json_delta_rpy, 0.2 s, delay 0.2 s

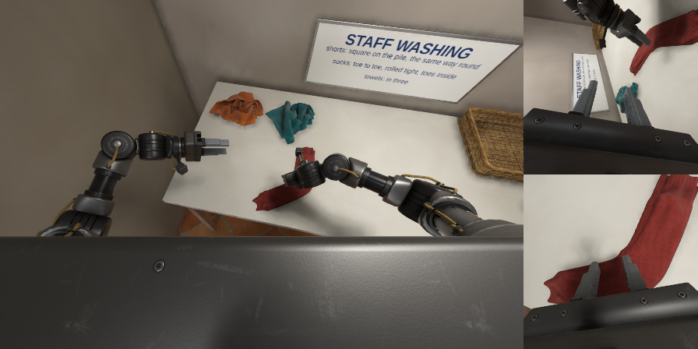R 480 -119 76, 40 16 -90, 37 -93 0, 38. L 494 125 269, 21 -93 -29, 5 31 -95, 43. Base. Head 0 63. Camera 113 0 818, 45 0 -89, 0 -100 0

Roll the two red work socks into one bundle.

{"right": {"position": {"x": -11.6, "y": 19.0, "z": -5.5}, "rotation": {"roll": -0.9, "pitch": 0.9, "yaw": 0.6}}, "left": {"position": {"x": 4.4, "y": 9.2, "z": 10.1}, "rotation": {"roll": -5.0, "pitch": 11.0, "yaw": -1.1}}}
